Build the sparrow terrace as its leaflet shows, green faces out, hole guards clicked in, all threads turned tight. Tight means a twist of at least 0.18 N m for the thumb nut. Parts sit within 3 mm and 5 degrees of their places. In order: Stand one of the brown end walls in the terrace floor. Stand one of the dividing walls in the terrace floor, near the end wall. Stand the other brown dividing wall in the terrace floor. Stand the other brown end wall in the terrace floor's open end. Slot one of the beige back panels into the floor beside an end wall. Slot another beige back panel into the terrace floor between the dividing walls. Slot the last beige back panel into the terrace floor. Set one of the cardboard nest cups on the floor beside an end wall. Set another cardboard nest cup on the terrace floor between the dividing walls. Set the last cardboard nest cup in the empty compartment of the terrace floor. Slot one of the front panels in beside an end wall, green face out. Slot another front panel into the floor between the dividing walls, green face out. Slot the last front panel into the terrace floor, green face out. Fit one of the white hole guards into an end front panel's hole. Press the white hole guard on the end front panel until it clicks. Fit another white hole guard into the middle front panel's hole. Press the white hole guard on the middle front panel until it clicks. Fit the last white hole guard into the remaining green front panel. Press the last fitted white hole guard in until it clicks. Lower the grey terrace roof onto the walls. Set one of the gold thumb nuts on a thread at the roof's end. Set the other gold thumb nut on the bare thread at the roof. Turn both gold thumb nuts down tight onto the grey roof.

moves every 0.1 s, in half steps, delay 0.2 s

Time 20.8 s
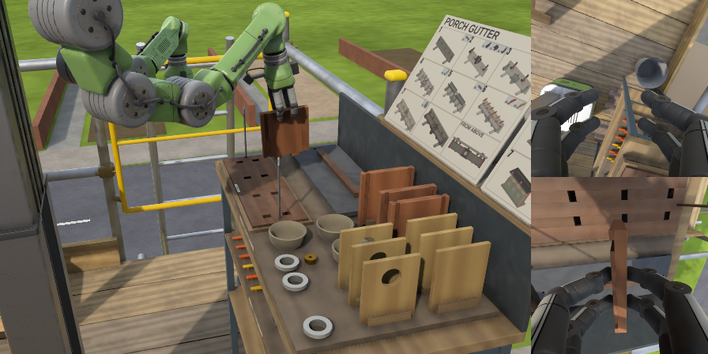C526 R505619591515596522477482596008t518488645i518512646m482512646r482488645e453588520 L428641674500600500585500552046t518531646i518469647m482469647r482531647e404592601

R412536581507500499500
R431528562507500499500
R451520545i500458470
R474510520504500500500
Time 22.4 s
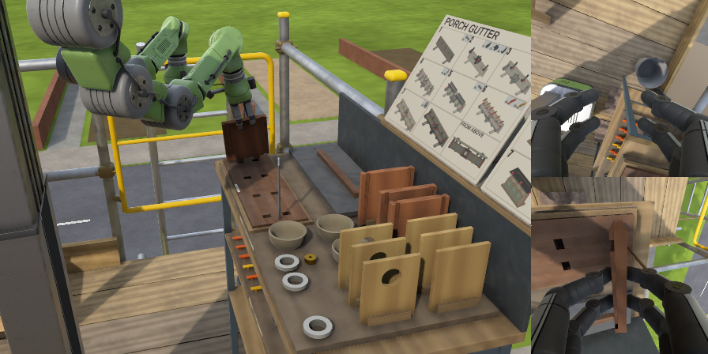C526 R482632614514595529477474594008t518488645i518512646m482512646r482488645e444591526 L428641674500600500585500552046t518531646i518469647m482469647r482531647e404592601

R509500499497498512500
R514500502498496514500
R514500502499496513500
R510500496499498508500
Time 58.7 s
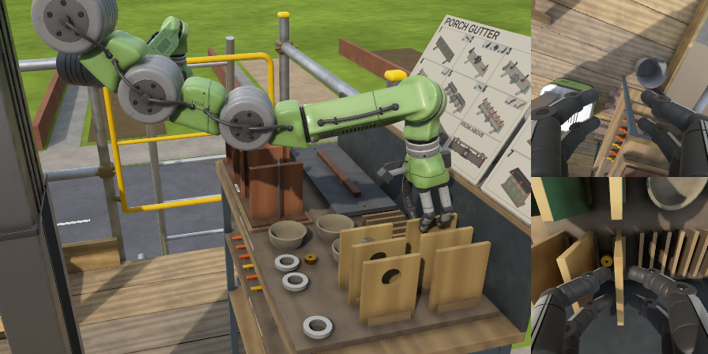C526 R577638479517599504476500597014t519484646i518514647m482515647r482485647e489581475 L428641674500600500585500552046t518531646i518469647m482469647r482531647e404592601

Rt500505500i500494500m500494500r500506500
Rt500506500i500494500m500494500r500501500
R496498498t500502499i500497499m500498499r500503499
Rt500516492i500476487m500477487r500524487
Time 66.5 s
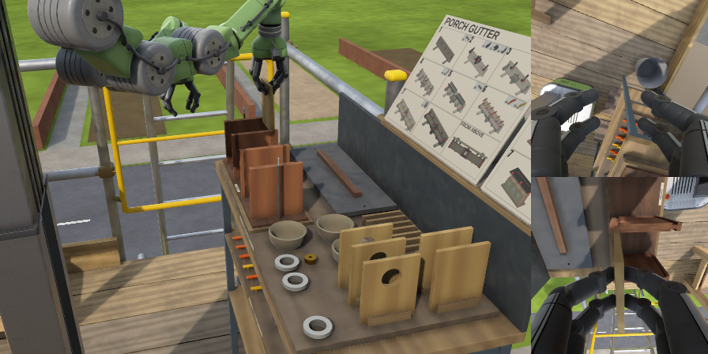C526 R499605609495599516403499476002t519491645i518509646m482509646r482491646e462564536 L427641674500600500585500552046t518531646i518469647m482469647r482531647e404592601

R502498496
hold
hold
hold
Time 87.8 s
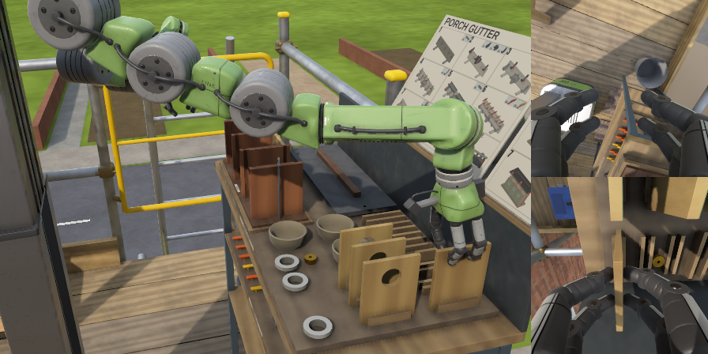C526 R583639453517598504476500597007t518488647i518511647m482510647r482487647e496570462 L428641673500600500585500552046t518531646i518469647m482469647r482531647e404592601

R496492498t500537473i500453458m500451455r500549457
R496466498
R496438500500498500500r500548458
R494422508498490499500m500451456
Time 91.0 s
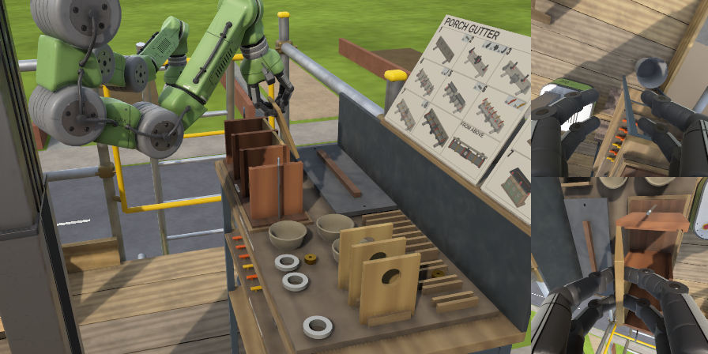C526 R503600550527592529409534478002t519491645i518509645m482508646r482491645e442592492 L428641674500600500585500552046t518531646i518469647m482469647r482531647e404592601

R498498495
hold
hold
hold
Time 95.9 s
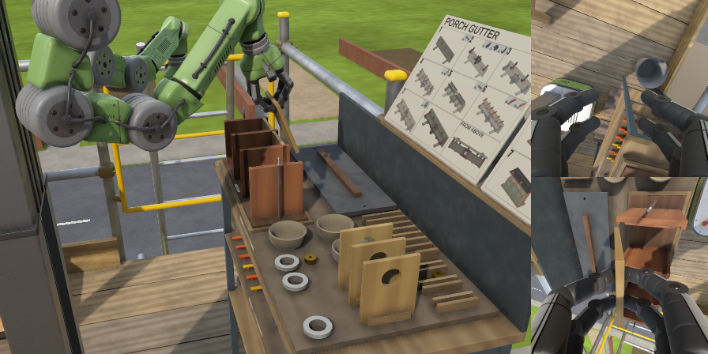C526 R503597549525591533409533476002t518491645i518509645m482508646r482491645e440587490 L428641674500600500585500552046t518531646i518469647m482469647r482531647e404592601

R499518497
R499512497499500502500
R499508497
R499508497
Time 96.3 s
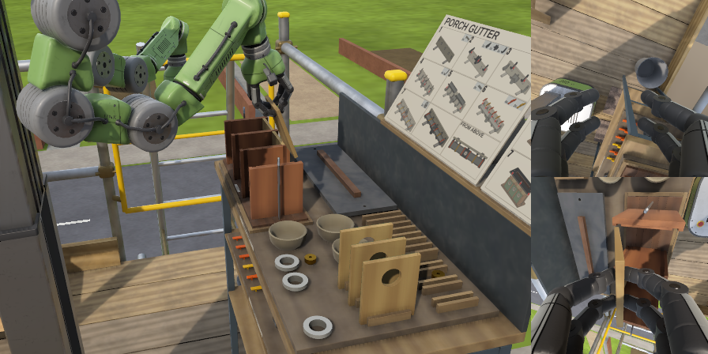C526 R503600549522592531408531475002t518491645i518509645m482508646r482491645e440588490 L428641674500600500585500552046t518531646i518469647m482469647r482531647e404592601

R498506495
R497502492
R499500493498500499500
R500498496496502498500
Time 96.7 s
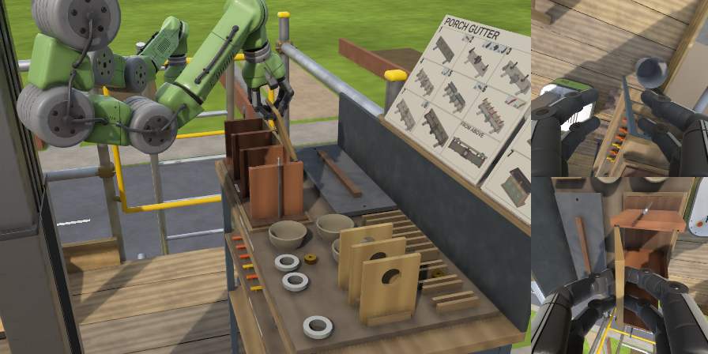C526 R503602549522592531408530475002t518491645i518509645m482508646r482491645e440589489 L428641674500600500585500552046t518531646i518469647m482469647r482531647e404592601

R497500501496502498500
R496500505494502498500
R496500505
R495500502
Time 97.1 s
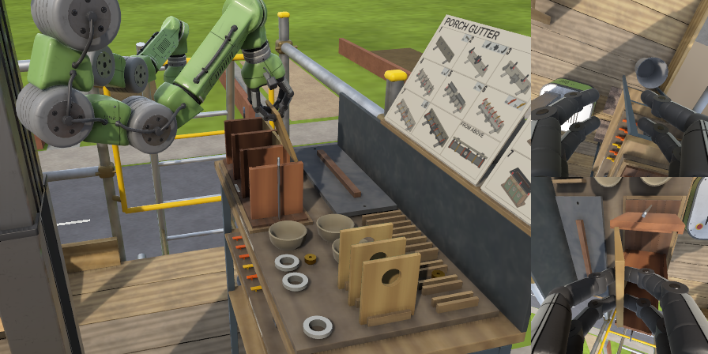C526 R503603549523593529408530475002t518491645i518509645m482508646r482491645e440588490 L428641674500600500585500552046t518531646i518469647m482469647r482531647e404592601

R494500498499500502500
R497498497500500504500t501534477i500452456r500547461
R505498498498500510500
R511496500495500517500
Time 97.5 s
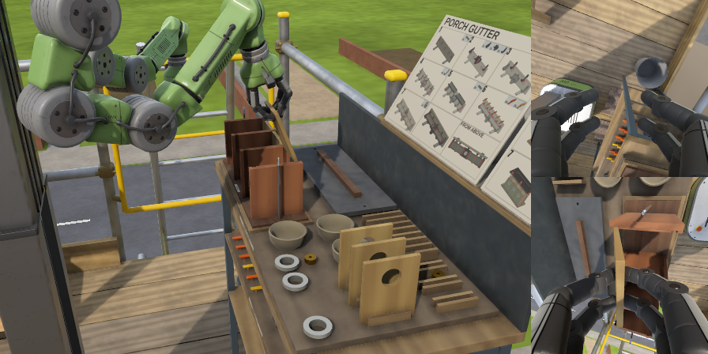C526 R502603550523594527408530475002t518491645i518509645m482509646r482491645e440587491 L428641674500600500585500552046t518531646i518469647m482469647r482531647e404592601

R521496502494500524500
R531498504496500526500
R534500506496500526500
R534504506494500526500e551446523 Le500502500
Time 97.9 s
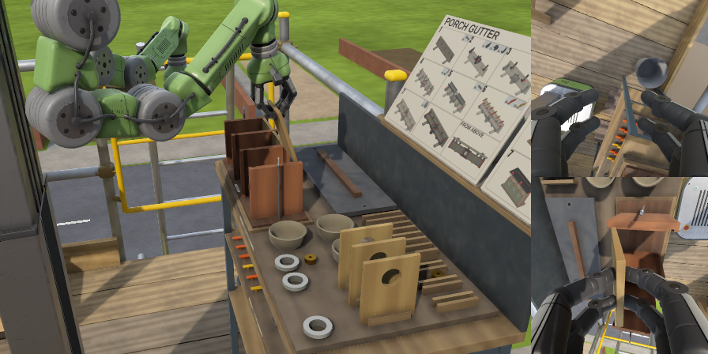C526 R505602551513596524405519474002t518492645i518509645m482509646r482491645e446582494 L427641674500600500585500552046t518531646i518469647m482469647r482531647e404592601

R531506504495500522500e544452518 Le500504500
R523504503498500516500
R512502498499500508500
hold
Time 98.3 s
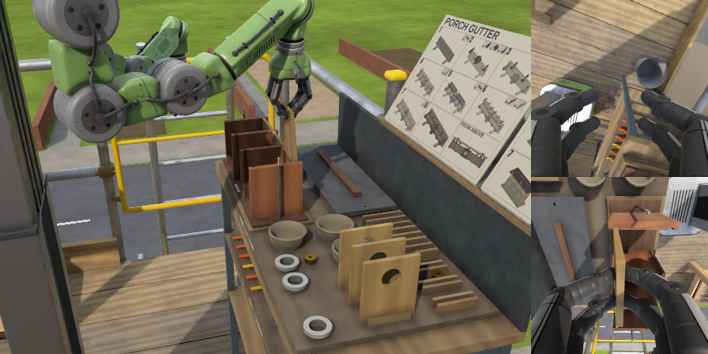C526 R511603552494598520403500474002t518492645i518509645m482509646r482491645e457571499 L428641674500600500585500552046t518531646i518469647m482469647r482531647e404593601

hold
hold
R497522497e496506498 Le502492501
R499548497e494522498
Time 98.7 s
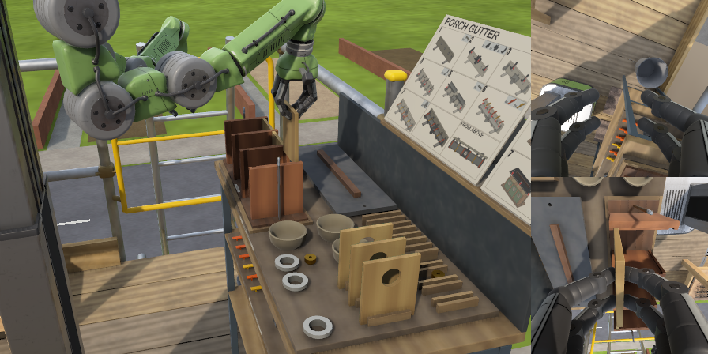C526 R513604553490598519404496474002t518492645i518509645m482508646r482491645e459570500 L428641674500600500585500552046t518531646i518469647m482469647r482531647e404593601

R499564497e493534497
R499566497501502498500
R499564497
R499562497
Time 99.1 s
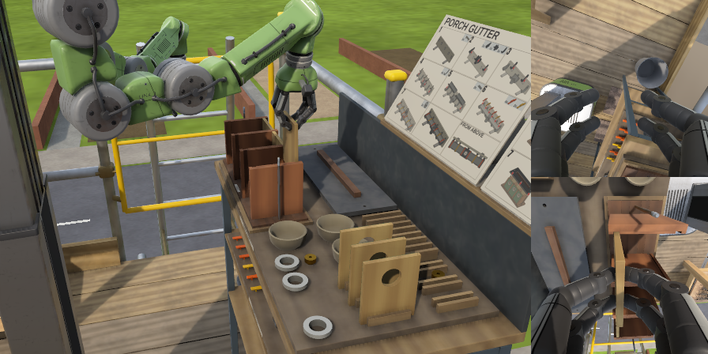C526 R513614553490598519404496474002t518492645i518509645m482508646r482491645e457576498 L428641674500600500585500553046t518531646i518469647m482469647r482531647e404593601

R497560497
R497554497
R499542497
R499528497
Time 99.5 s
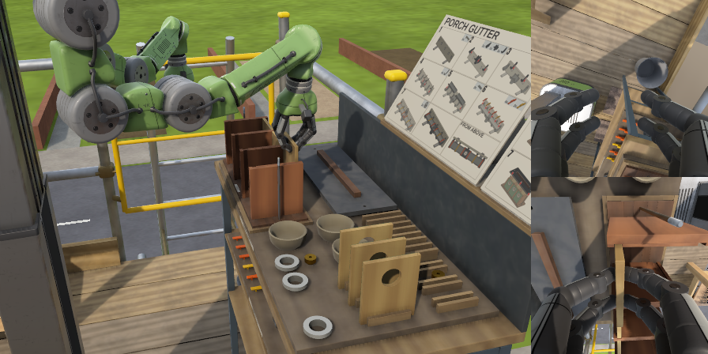C526 R513626553491598519403496474002t518491645i518509645m482508646r482491645e456582498 L428641674500600500585500552046t518531646i518469647m482469647r482531647e404593601

R499518497
R497514497
R499508497
Rt500533477i500452455m500451455
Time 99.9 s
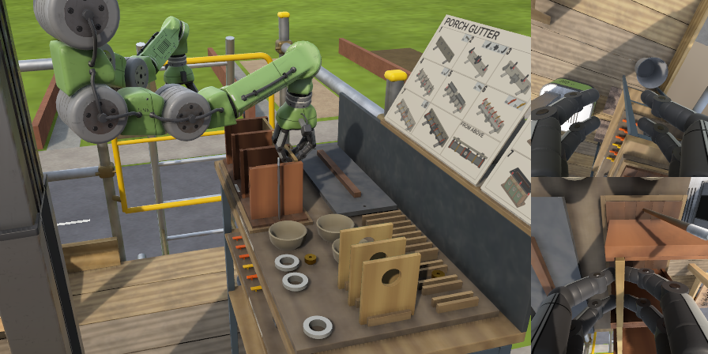C526 R513634553491598520403496474002t518491645i518509645m482508646r482491645e456586497 L428641674500600500585500552046t518531646i518469647m482469647r482531647e404593601

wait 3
R499504497
R497508497
R497508497
hold
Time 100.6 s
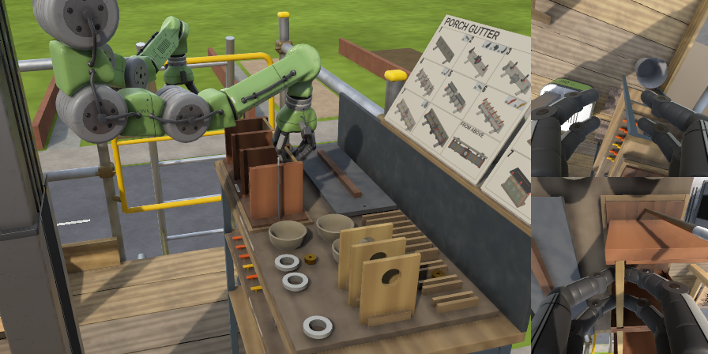C526 R513634553491598520403497475002t518491645i518509645m482508646r482491645e456586497 L428641674500600500585500552046t518531646i518469647m482469647r482531647e404593601

hold
Rt500526485i500460469m500459470r500538474
R499506497t500510496i500484493m500484493r500515494
Rt500499500i500500501m500500501r500500501
R497500497t500499500i500501500m500501500r500499500
R497474497t500498499i500501499m500501499r500499499
R499446497t500498499i500501499m500501499r500499499
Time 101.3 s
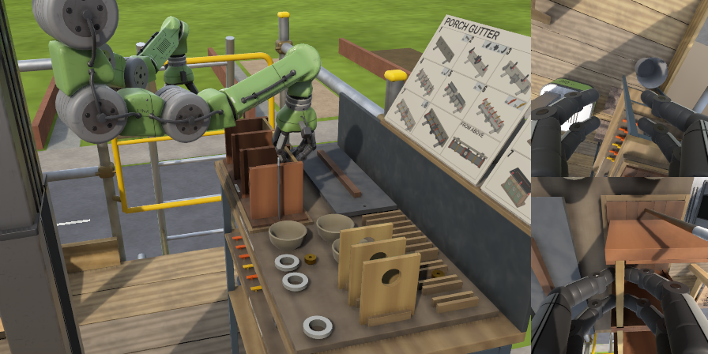C526 R513634553491598520403497475004t518490645i518510646m482510647r482490646e456586497 L427641674500600500585500552046t518531646i518469647m482469647r482531647e404593601

R499432497t500495500i500506500m500506500r500495500
R497442497t500493501i500507500m500509500r500493500
R497464497t500495502m500507500r500494501
Rt500497501
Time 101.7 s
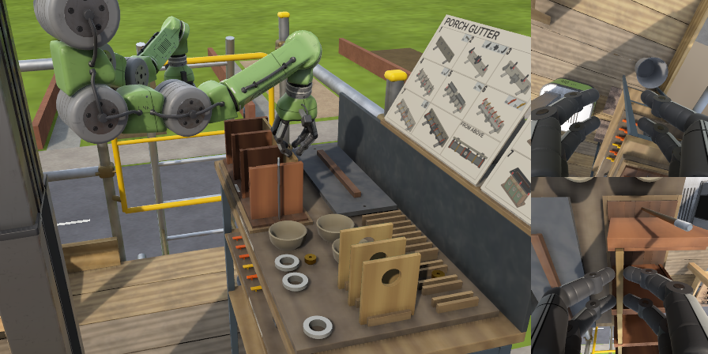C526 R513626553491598520403497475010t518487645i518513646m482512646r482487645e456582498 L428641674500600500585500552046t518531646i518469647m482469647r482531647e404593601

R499498497499500502500i500501501
hold
hold
hold
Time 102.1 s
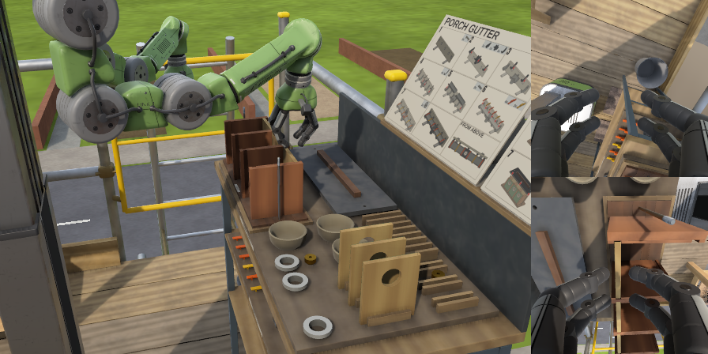C526 R513621553491598519403496475022t518481646i518519646m482519646r482481646e457579498 L428641674500600500585500552046t518531646i518469647m482469647r482531647e404593601

hold
B497502503
B486506512
B471512523
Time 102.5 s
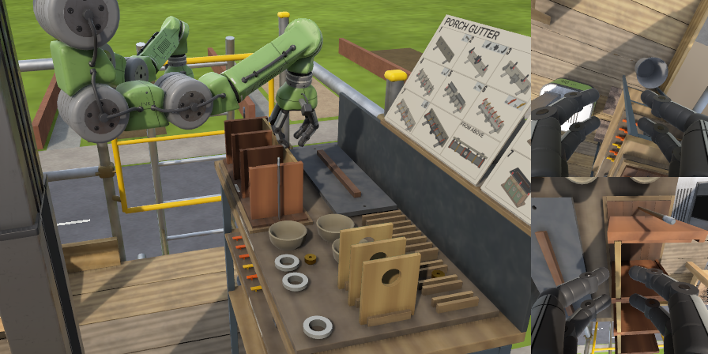C526 R513621553491598519403496474021t518481646i518519647m482519646r482481646e457579498 L427641674500600500585500553046t518531646i518469647m482469647r482531647e403593602

B458516533
B451519538
B451519539
B457518534
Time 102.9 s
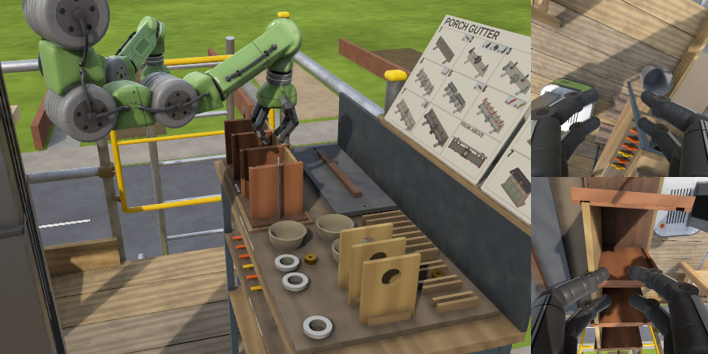C526 R497622563489598519406495467021t518481646i518519647m482519646r482481646e446580503 L403641677499600500581500559046t518531646i518469647m482469647r482531647e387593603

B469513526
B485506513
hold
hold
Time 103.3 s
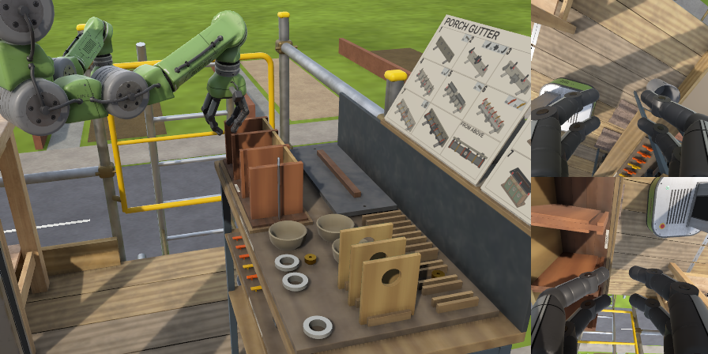C526 R470620574489598518409497459021t518481646i518519647m482519646r482481646e427579511 L366640679501600500575499566046t518531646i518469647m482469647r482531647e357593604

hold
hold
hold
hold
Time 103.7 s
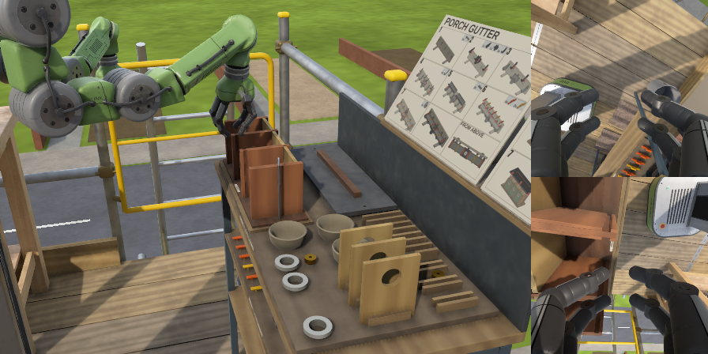C526 R475622574487598518409495459021t518481646i518519647m482519646r482481646e428579511 L371641679499600500575500566046t518531646i518469647m482469647r482531647e358593604

R500500494
hold
hold
hold
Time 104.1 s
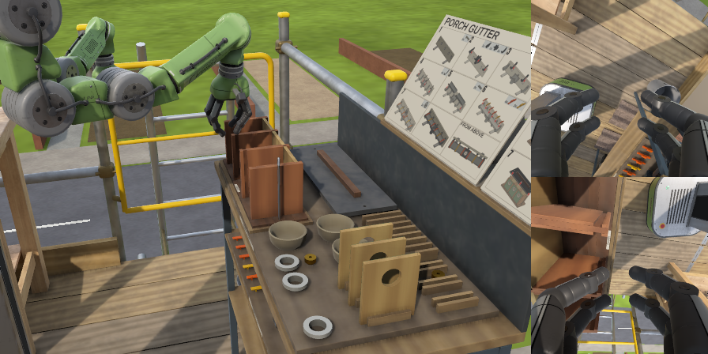C526 R473621574488598518409496459021t518481646i518519647m482519646r482481646e427579511 L368640679500600500575500566046t518531646i518469647m482469647r482531647e358593604

R507502466500504496500
R520504430499508491500
R530504397501512487500
R535506380501516483500
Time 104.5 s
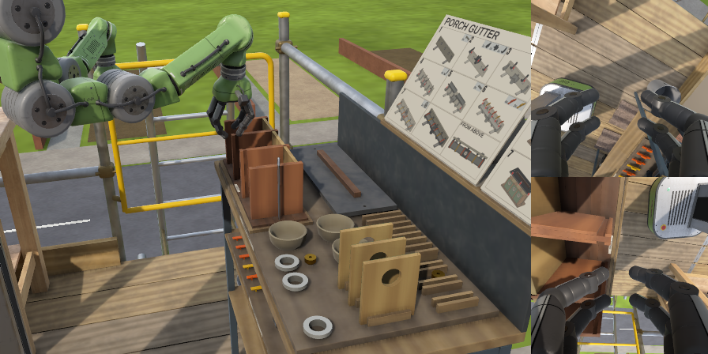C526 R476622568491598518408499462021t518481646i518519647m482519646r482481646e425581507 L369641680500600500575500566046t518531646i518469647m482469647r482531647e358593604

R537510375499516482500
R536514376497516481500
R535522380494516482500
R533534384492516484500
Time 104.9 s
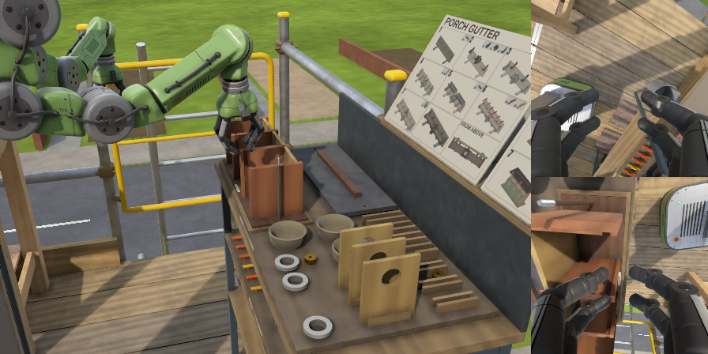C526 R483623545504598519405509471021t518481646i518519647m482519646r482481646e419585496 L369640679500600500575500566046t518531646i518469647m482469647r482531647e358593604

R534556391488514486500
R534578402488512488500
R533594421488512486500
R530598439489510485500
